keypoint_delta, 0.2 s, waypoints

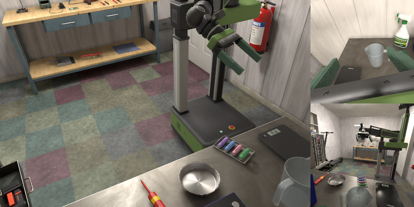R 291 370 729, 61 47 -64, -72 0 -69, 110. Camera 1502, -4 58 82, 100 6 0

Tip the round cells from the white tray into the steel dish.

R500528500
